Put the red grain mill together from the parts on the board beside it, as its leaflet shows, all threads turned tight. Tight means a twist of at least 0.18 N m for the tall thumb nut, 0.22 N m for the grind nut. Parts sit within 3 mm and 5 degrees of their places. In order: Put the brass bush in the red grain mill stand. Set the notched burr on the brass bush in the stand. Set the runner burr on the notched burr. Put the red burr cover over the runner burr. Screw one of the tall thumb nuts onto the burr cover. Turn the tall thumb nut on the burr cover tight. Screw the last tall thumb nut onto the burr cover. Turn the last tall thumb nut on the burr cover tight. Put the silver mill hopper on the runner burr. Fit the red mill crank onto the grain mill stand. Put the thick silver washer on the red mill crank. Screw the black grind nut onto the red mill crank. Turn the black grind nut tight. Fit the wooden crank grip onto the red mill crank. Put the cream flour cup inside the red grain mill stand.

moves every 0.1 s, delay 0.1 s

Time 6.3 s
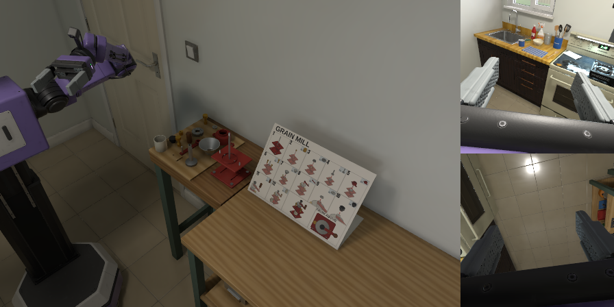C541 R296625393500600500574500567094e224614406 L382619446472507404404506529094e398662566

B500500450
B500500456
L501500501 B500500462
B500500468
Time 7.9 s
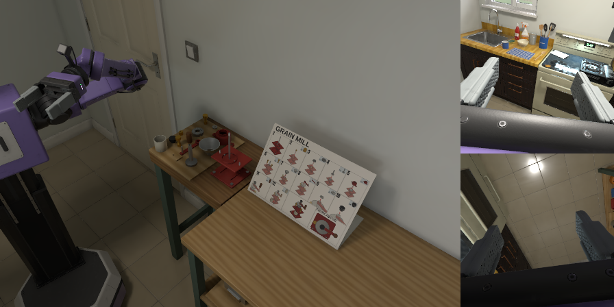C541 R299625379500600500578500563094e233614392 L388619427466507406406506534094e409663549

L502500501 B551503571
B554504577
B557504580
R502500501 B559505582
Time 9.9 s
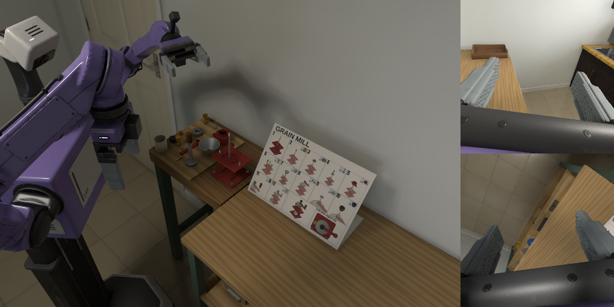C541 R446625382500600500507500600094e386614342 L471619480545507411411506455094e397663578

hold
hold
hold
hold
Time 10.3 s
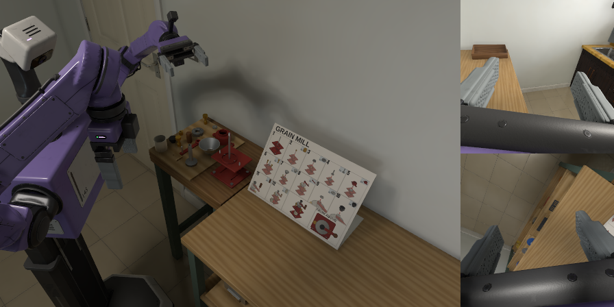C541 R445625382500600500507500600094e386614342 L471619480546507411411506455094e396663578

hold
L501509508501496501500
L504519518503491503500
L508532529505485505500
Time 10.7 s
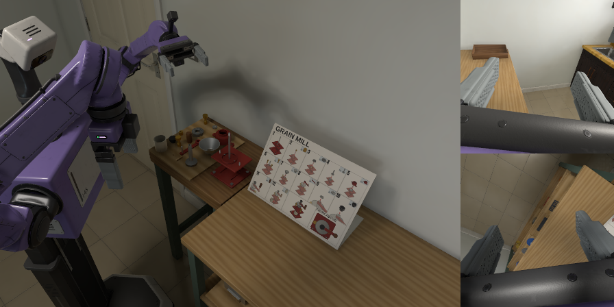C541 R445625382500600500507500600094e386614342 L471620481546507412411506454094e396663578

L509540537507482507500
L509545542508479507500
L509547545508478508500
L509548546508477508500
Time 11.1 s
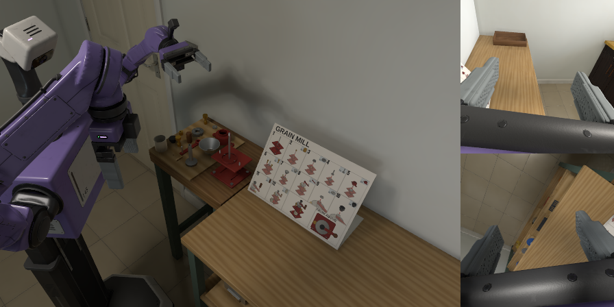C541 R446625382500600500507500600094e386614342 L473631491560515422420504440094e391673579

L510549548508477509500
L510549550507477509500
L509550552507477510500
L507549554506477510500
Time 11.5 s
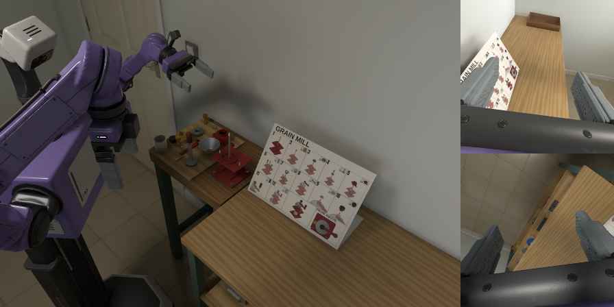C541 R445625382500600500507500600094e386614342 L477646506576527440437504422094e384684579

L506549556505477510500
L505549558505477511500
L505549559504478511500
L502549559504478511500e473509491
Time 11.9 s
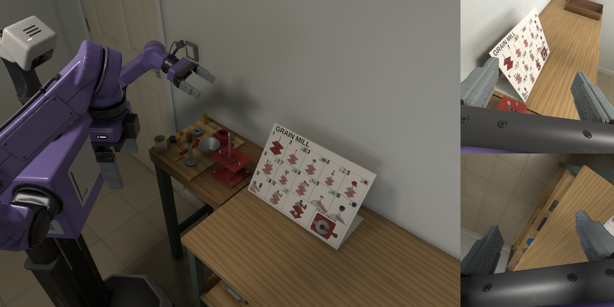C541 R445625382500600500507500600094e386614342 L479662523584538462458503409094e375693576

L499549558503477511500e472507491
L494549556502477512500e471505491
L489549555501477512500
L485548553501477512500
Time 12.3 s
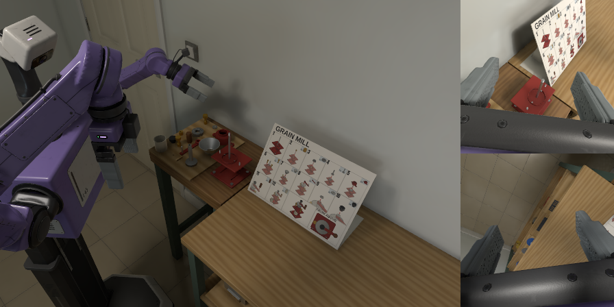C541 R446625382500600500507500600094e386614342 L479678542586549485481502402094e366696574

L481548552500477511497
L476548550499477511500
L473549548498478511492
L470549545498478511500
